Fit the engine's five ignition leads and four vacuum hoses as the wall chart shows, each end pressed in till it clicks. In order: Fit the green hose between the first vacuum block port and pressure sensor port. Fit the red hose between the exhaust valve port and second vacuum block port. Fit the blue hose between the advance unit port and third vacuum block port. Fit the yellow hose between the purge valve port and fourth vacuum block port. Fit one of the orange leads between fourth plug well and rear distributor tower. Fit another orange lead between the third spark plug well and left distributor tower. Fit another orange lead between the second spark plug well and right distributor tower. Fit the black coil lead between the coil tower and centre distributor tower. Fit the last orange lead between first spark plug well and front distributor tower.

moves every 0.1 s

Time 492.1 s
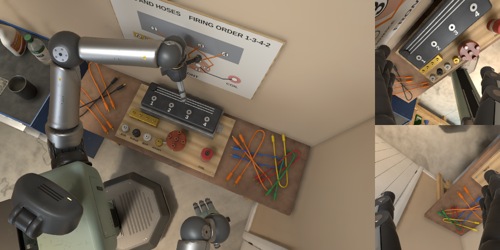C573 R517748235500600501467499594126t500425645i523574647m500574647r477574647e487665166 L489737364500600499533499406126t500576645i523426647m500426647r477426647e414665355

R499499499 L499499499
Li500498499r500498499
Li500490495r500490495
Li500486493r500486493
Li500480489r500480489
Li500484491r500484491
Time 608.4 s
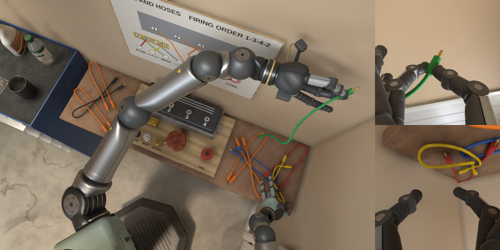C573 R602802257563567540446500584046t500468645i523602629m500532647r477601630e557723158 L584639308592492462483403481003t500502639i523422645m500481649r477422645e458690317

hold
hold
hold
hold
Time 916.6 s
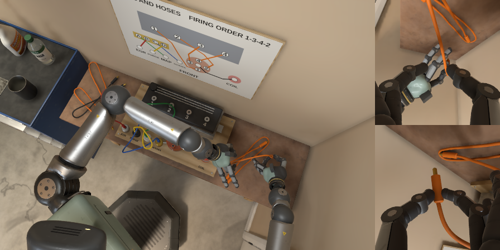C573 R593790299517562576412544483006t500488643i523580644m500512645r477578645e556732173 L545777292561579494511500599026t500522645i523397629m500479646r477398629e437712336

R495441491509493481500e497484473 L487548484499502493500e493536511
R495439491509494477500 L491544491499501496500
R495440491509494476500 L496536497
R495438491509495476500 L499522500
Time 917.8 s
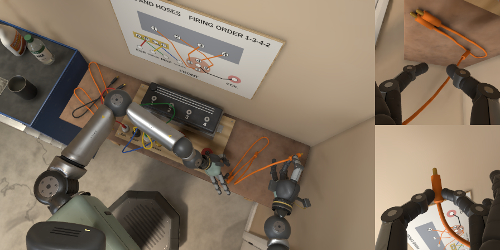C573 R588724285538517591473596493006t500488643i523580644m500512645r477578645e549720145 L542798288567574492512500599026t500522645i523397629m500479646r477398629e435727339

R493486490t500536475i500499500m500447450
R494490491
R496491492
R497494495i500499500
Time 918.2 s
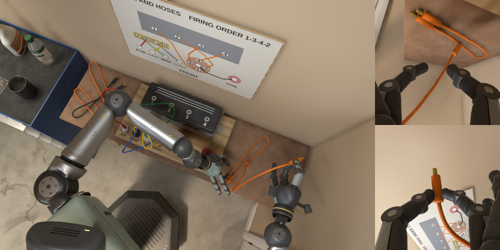C573 R586719281538517591473596493006t500488643i523579645m500512645r477578645e547720141 L542798288567574491512500599026t500522645i523397629m500479646r477398629e435727339

hold
hold
R498499501 L502486504504505501500
L506473510509510502500
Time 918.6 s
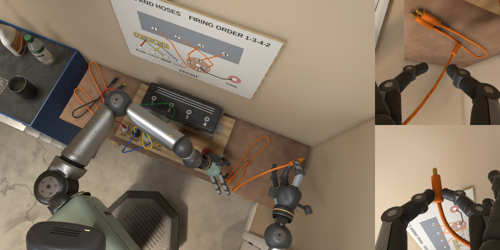C573 R586719280538517591473596493006t500488643i523578645m500512645r477578645e547720141 L542796288566575491515498599026t500522645i523397629m500479646r477398629e435725339

L514468520514516504500
L521475530518520505500
L528489538521525506500e519475481
L530506541522529507500e528483474
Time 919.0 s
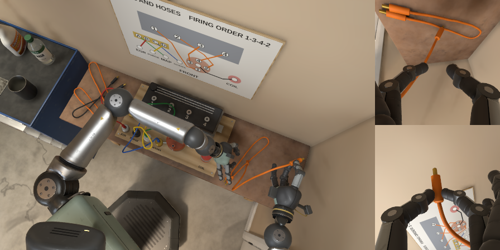C573 R586719280538517591473596493006t500488643i523578645m500512645r477578645e547720141 L551787300558581493544477587026t500522645i523397629m500479646r477398629e441713333

L525526535522531507500
L517542524521531506500
L511550512519528506500
L509550502516525505500
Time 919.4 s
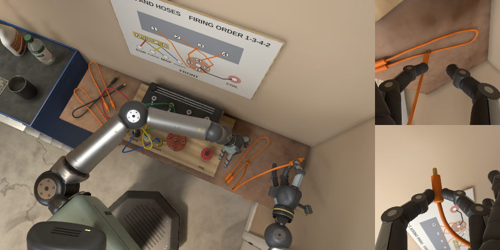C573 R586719281538517591473596493006t500488643i523578645m500512645r477578645e547720141 L560803311546589494579462549026t500522645i523397629m500479646r477398629e454716322

L511537487510517503500
L513524477506509502500
L512512474
L509509476i500501501
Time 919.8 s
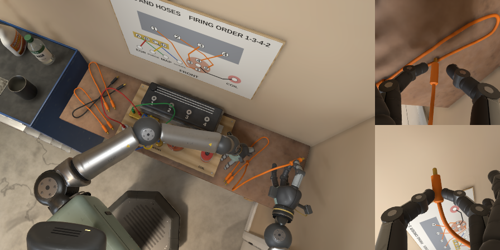C573 R586719280538517591473596493006t500488643i523578645m500512645r477578645e547720141 L565815304541591496587462530026t500522645i523395627m500479646r477398629e463722310

L507509480
L506505486
L503502492500500499500
Lr500501501
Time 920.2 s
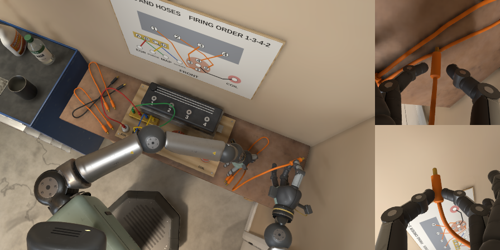C573 R586719281538517591473596493006t500488643i523578645m500512645r477578645e547720141 L569817298542591496587461530026t500522645i523397629m500479646r477397628e466725305

hold
Lr500502502
Lt500499500m500501500r500501501
L497502498t500496500m500504500
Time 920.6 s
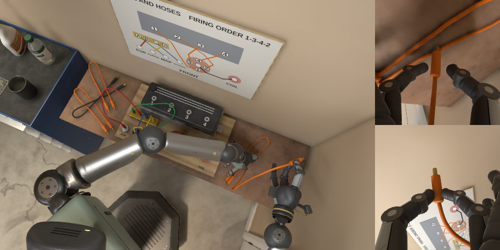C573 R586719280538517591473596493006t500488643i523578645m500512645r477578645e547720141 L569817297541591496587462530026t500522645i523397629m500479646r477397629e467725304

Rm500447449 L496502497500499499500
L496502497t500496500m500504500
L497502497t500496500m500504500
Lt500496500m500504500
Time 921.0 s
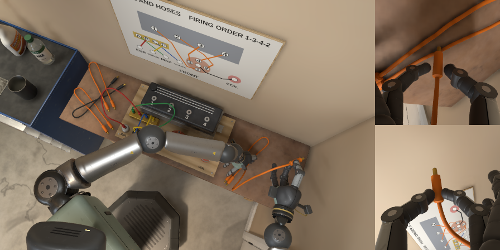C573 R586719280538517591473596493006t500488643i523578645m500512645r477578645e547720141 L568818297541591496588462530018t500518645i523397629m500483646r477397629e466725305

Lt500496500m500504500
Lt500496500m500504500
Lt500501500m500501500
Lt500485493i500502501m500524488r500503503
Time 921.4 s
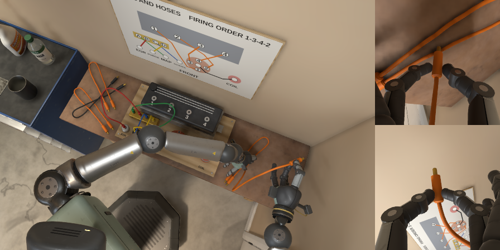C573 R586719280538517591473596493006t500488643i523578645m500512645r477578645e547720141 L568818297541591496588462530013t500516645i523397629m500485647r477397629e466725305

Lt500470482i500504504m500544468r500505505
Lt500460471i500506505m500552451r500506505
Li500506505m500551453r500506505
Lt500462473i500506505r500506505
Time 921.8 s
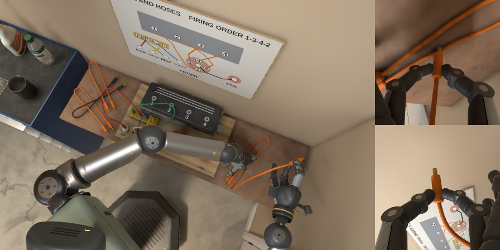C573 R585719280538517591473596493006t500488643i523578645m500512645r477578645e547720141 L568818297541591495588462530007t500513643i523403634m500488645r477399631e466725305

Li500506505r500506505
Li500507505
hold
hold
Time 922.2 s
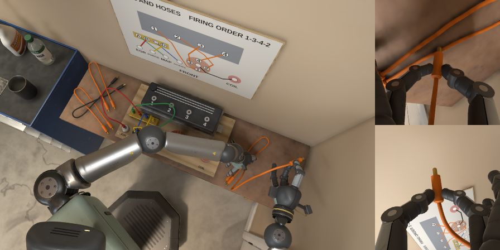C573 R586719280538517591473596493006t500488643i523578645m500512645r477578645e547720141 L568817297540591495588463530007t500513643i523409639m500488645r477400631e466725305

Li500504502r500506505
hold
L499501498i500505503r500506505
R499504505501499503500t500535476m500447448 L499489499i500506504r500507505
